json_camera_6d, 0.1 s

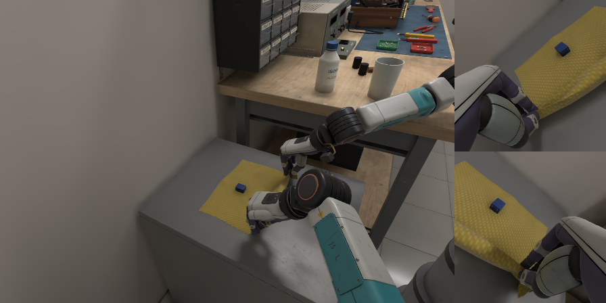R 185 63 777, -2 79 61, -85 -33 41, 0, tips 15 41 123, 20 53 120, 4 48 124, -12 48 120, -28 50 106. L 92 176 638, 2 75 66, 85 33 -40, 0, tips 17 -49 117, 19 -61 122, 4 -54 121, -13 -53 120, -28 -55 107. Camera 577, -5 -79 -61
{"right": {"position": [0.185, 0.063, 0.777], "rotation": [-0.525, 0.516, -0.677, -0.851, -0.333, 0.406], "gripper": 0.000, "thumb": [0.015, 0.041, 0.123], "index": [0.020, 0.053, 0.120], "middle": [0.004, 0.048, 0.124], "ring": [-0.012, 0.048, 0.120], "little": [-0.028, 0.050, 0.106]}, "left": {"position": [0.092, 0.176, 0.638], "rotation": [0.520, -0.569, 0.637, 0.854, 0.329, -0.404], "gripper": 0.000, "thumb": [0.017, -0.049, 0.117], "index": [0.019, -0.061, 0.122], "middle": [0.004, -0.054, 0.121], "ring": [-0.013, -0.053, 0.120], "little": [-0.028, -0.055, 0.107]}}

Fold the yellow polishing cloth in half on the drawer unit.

{"right": {"position": [0.177, 0.051, 0.773], "rotation": [-0.524, 0.517, -0.677, -0.851, -0.339, 0.400], "gripper": 0.000, "thumb": [0.021, 0.077, 0.101], "index": [0.020, 0.035, 0.112], "middle": [0.005, 0.037, 0.118], "ring": [-0.012, 0.047, 0.120], "little": [-0.028, 0.050, 0.106]}, "left": {"position": [0.084, 0.164, 0.635], "rotation": [0.520, -0.563, 0.642, 0.854, 0.336, -0.397], "gripper": 0.000, "thumb": [0.019, -0.068, 0.105], "index": [0.020, -0.040, 0.115], "middle": [0.004, -0.049, 0.119], "ring": [-0.013, -0.053, 0.120], "little": [-0.028, -0.055, 0.107]}}
